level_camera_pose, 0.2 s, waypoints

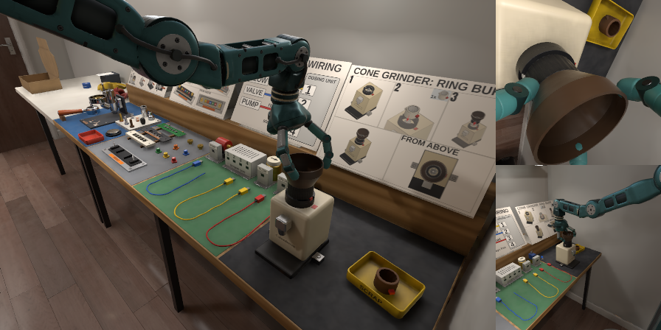R 118 320 543, 28 81 -51, 41 -58 -71, 80, tips 0 -48 152, 41 24 152, -43 25 153. Base. Camera 1355, 0 49 87, 100 1 0
R530580386528581449541442429080t500500500i500500500m500500500 B500500500

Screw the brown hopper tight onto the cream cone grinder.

R530580386527581448538441428066t500507499i491494498m510494498
